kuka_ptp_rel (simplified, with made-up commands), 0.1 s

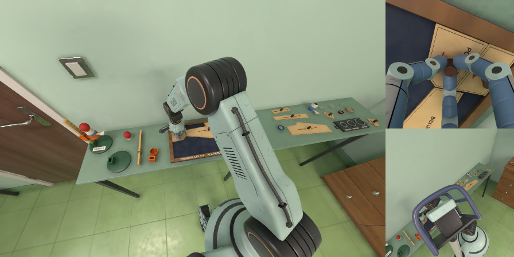R joints -23 43 95 -5 36 35, 480 213 29, 1 0 -100, 99 -15 1, 11, tips 0 -12 147, 12 7 147, -12 7 147. Torso joints 292. Base. Camera 42 198 713, 57 -10 -82, -17 -98 0

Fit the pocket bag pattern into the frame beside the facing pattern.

PTP_REL {A1 0.03, A2 0.10, A3 -0.02, A4 0.00, A5 -0.07, A6 -0.02}
GRIP(7.8)
SET_thumb({thumb_x 0.0, thumb_y -3.7, thumb_z 2.0})
SET_index({index_x 5.4, index_y 3.5, index_z 3.9})
SET_middle({middle_x -4.7, middle_y 3.4, middle_z 2.8})
